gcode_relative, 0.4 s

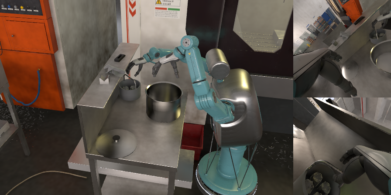R 773 -109 985, 40 30 -87, 69 52 50, 49, tips 15 15 124, 21 79 125, 4 79 125. L 482 294 1234, 0 0 -100, -100 0 0, 96, tips 15 12 123, 21 -106 124, 4 -106 125. Camera 339 1526 1938, 16 -81 -57, -98 -20 0

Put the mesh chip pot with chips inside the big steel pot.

T1 G91 G1 X4.1 Y-0.3 Z-0.9 A0.0 B0.0 C0.0 S49.8
T2 G91 G1 X0.0 Y0.1 Z0.0
